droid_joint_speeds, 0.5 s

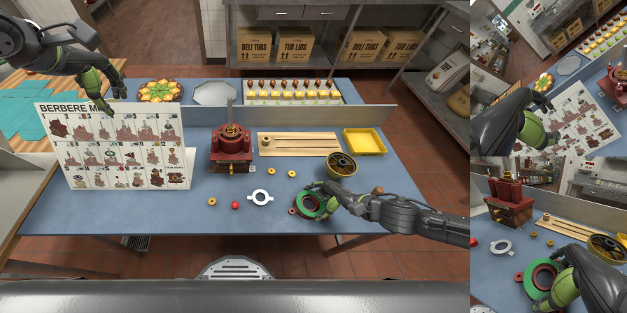R joints 48 85 -97 125 5 -15 99, 325 -247 38, -3 46 -89, 99 10 2, 59, tips 15 -3 124, 15 97 126, 6 45 63, -10 43 56, -22 42 50. L joints 116 70 -94 123 79 -80 54, 442 274 342, 0 0 -100, -100 0 0, 42, tips 15 -18 125, 24 -75 126, 6 -75 125, -9 -40 66, -21 -39 60. Torso joints 457. Base. Head 0 54. Camera 94 0 616, 58 0 -81, 0 -100 0

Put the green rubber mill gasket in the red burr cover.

[-0.13, -0.07, 0.07, -0.08, -0.25, 0.01, 0.22, 0.54, 0.000, 0.000, 0.000, 0.000, -0.002, 0.001, 0.000, 0.000, 0.000, 0.000, 0.000, 0.000, 0.000, 0.000, 0.000, 0.00, 0.00, 0.00, 0.00, 0.00, 0.00, 0.00, 0.56, 0.000, 0.000, 0.000, 0.000, 0.000, 0.000, 0.000, 0.000, 0.000, 0.000, 0.000, 0.000, 0.000, 0.000, 0.000, 0.000, 0.000, 0.000, 0.000, 0.00, 0.00]
